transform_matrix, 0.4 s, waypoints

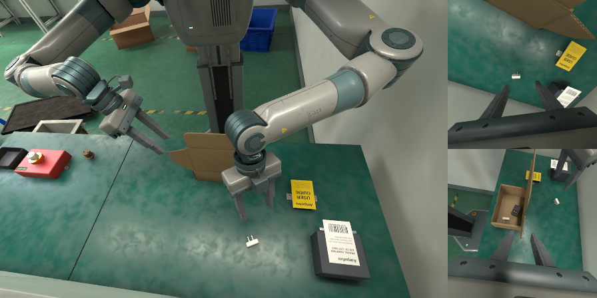R 512 -148 1041, 6 46 -88, 100 -9 1, 46. L 694 126 970, 25 10 -96, -44 90 -3, 70. Base. Camera 882 89 1521, -58 -8 -81, -2 100 -8
right matrix: 0.075 0.996 0.056 0.512 0.881 -0.093 0.463 -0.148 0.466 0.015 -0.884 1.041; gripper: 0.046
left matrix: -0.861 -0.445 0.247 0.694 -0.435 0.895 0.095 0.126 -0.263 -0.025 -0.964 0.970; gripper: 0.070
base: 0.000 0.000 0.000

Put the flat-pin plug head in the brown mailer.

right matrix: 0.075 0.996 0.056 0.512 0.881 -0.093 0.464 -0.148 0.468 0.014 -0.884 1.042
left matrix: -0.886 -0.337 0.318 0.728 -0.317 0.941 0.115 0.109 -0.338 0.001 -0.941 0.910
